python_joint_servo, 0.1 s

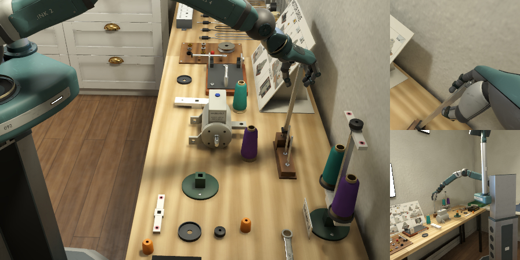R joints -49 60 60 17 13, 549 603 245, -3 18 -98, 78 62 9, 32, tips 15 23 125, 24 70 125, 7 70 125. Torso joints 762. Base. Camera 917 -400 848, -46 65 -60, 81 58 0
arm.servo_j([-0.859, 1.045, 1.051, 0.293, 0.235])
arm.gripper.move(0.032)
arm.move_thumb(0.015, 0.023, 0.125)
arm.move_index(0.024, 0.070, 0.125)
arm.move_middle(0.007, 0.070, 0.125)
torso.move(0.762)
base.move(0.000, 0.000, 0.000)

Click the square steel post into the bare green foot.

arm.servo_j([-0.860, 1.045, 1.048, 0.296, 0.236])
arm.gripper.move(0.024)
arm.move_thumb(0.015, 0.031, 0.125)
arm.move_index(0.024, 0.065, 0.125)
arm.move_middle(0.007, 0.065, 0.125)
